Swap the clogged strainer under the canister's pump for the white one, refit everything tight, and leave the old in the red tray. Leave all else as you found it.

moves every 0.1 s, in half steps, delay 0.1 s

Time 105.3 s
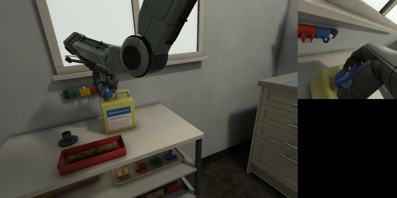C520 R443550431500600500551500586051t519520649i531590650m508590650r487552567e497506350

R502500501500452500500t500496500r500497507
R501500498500436500500t500499500i500502500m500503500r500497508
R501500498500428500500r500498508
R500500500499426502500
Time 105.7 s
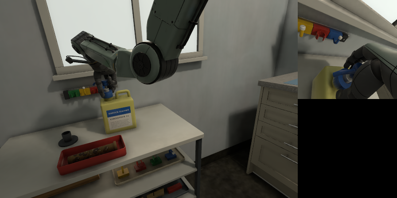C520 R443550431501600500513500599060t519516649i531595650m508595650r487549575e507513345

R502500501499428502500r500500503
R502500501499430502500r500500502
R500500500499432502500
R500500500499434502500
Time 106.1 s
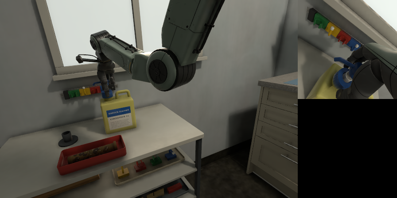C520 R443550431501600500465501594060t520517649i531595650m508595650r487549579e514515344

R500500500499434502500
R500500500499434502500
R500500500499436502500
R500500500499440502500
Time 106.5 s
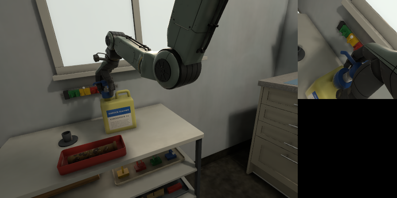C520 R443550431501600500424500565060t520517649i531595650m508595650r487548580e517515348

R500500500499452502500
R500500500498476499500
R500500500498494499500
hold
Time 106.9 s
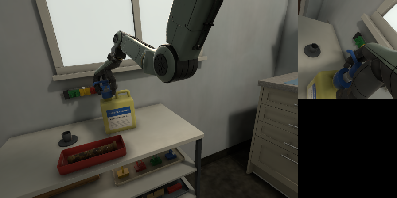C520 R443550431500600500407500536060t520517649i531595650m508595650r487548580e517512354

hold
Rt500503500i500497500m500497500
R500500500500502500500t500505500i500495500m500495500
R500500500500506500500t500505500i500495500m500495500
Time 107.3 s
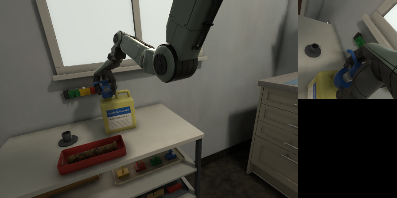C520 R443550431500600500407500536058t520517649i531594650m508595650r487548580e517512354

R500500500500506500500t500504500i500494500m500495500
R500500500500506500500t500504500i500494500m500495500
R502500501500512500500t500499500i500500499m500498500
R503500499500532500500t501505499i499497499m500498499r500500499
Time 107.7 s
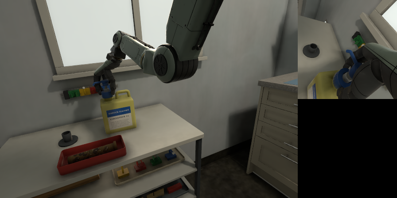C520 R442550432500600500409500541049t519521649i531589651m508589650r487548580e517513353

R503500499500552500500t501512498i499494499m500496498r500500496
R501500498500560500500t501516498i499491499m500493498
R501500498501562498500t501514498r500500496
R500500500501564498500t501514497i499490498m500492498r500500497
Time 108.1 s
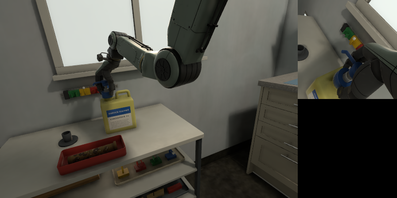C520 R443550431500600499431500572047t519523649i531589650m508589650r487549576e517515346

R500500500500566500500r500500497
R500500500500568500500r500501497
R500500500501568498500t501515498r500501497
R500500500501568498500
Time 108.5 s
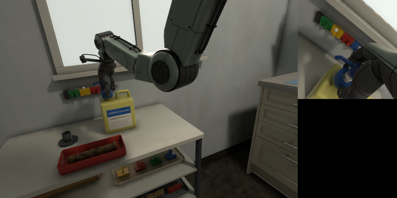C520 R443550431499600499469500595046t519523648i531588650m509588650r487549572e514515344

R500500500501570498500r500501497
R500500500500574500500
R500500500500572500500
R500500500501564498500r500501499
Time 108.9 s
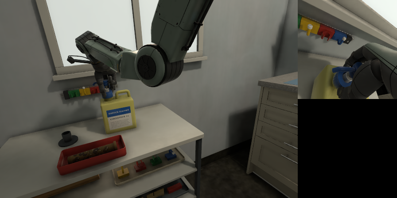C520 R443550431499600500522500598047t519523649i531588650m509588650r487550569e505511346

R500500500501550498500
R500500500500526500500
hold
hold
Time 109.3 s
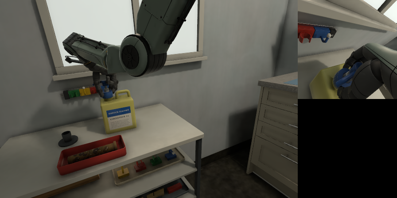C520 R443550431500600500556500583046t519523649i531588650m509588650r487551568e496506350

R500498500500498500500t502513498i499493499m499494499
R500500500500496500500t501506500i499497500m500498500
R500500500500494500500t499500500i500501500m501500500
R500500500500494500500t500499500m500501500
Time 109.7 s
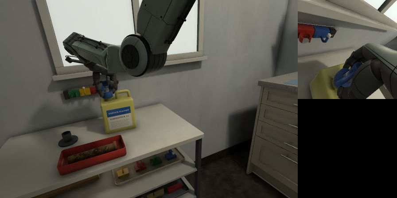C520 R443550431500600500554500584048t519522649i531589650m508588650r487551568e497506350

R500500500500492500500
R500500500500488500500t500499500i500501500m500501500
R500500500500470500500t499498500i500502500m500502500
R500500500500450500500t500495500i500505500m500506500r500499502
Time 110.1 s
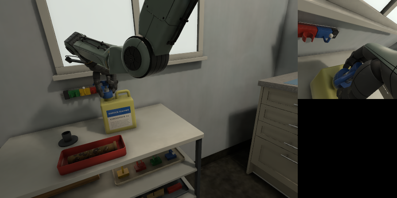C520 R443550431500600500546500589051t519520649i531590650m508590650r487551568e500508349

R502500501500434500500t500497500r500498506
R502500501500426500500r500499506
R503500499499428502500r500499507
R500500500501430503500r500499506
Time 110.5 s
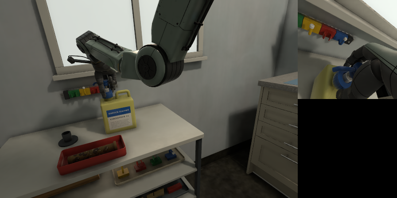C520 R443550431501600499505501600059t519517649i531594650m508595650r487550573e508513345

R500498500501430503500
R500500500499432502500
R502500501499434502500r500500501
R502500501499434502500
